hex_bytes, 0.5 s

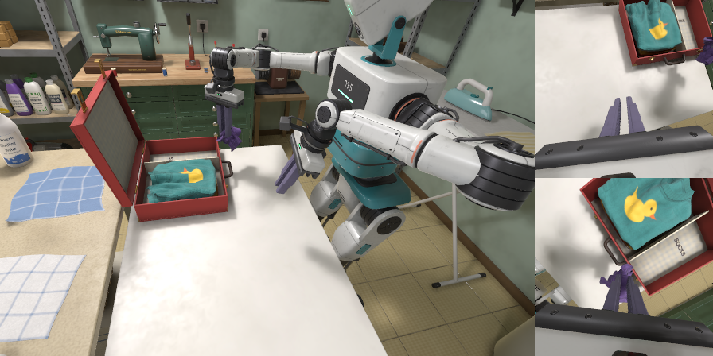R -116 524 893, 0 100 0, -88 0 47, 14. L 73 501 584, -34 93 14, -14 -19 97, 14. Base. Camera 681, 4 63 78, 100 -7 0

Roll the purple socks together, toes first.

74E53A89C7F280CA54E8E7E771680D7B7737799EC6800800800
